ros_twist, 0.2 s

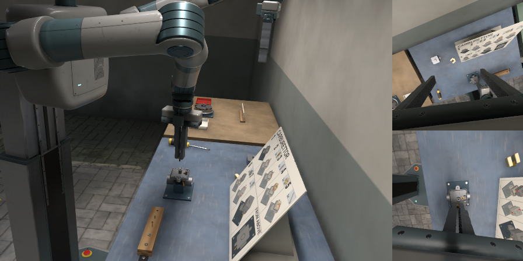R 420 75 151, 0 0 -100, 100 -1 0, 7. L 651 208 501, 0 0 -100, 0 -100 0, 128. Base. Camera 743 -910 660, -25 90 -37, 96 29 6

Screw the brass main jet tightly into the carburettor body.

right_twist: {linear: {x: 0.000, y: 0.008, z: -0.058}, angular: {x: 0.00, y: 0.01, z: 0.08}}
right_gripper: {position: 0.000}
left_twist: {linear: {x: 0.000, y: 0.000, z: 0.000}, angular: {x: 0.00, y: 0.00, z: 0.00}}
left_gripper: {position: 0.128}
cmd_vel: {linear: {x: 0.000, y: 0.000}, angular: {z: 0.00}}
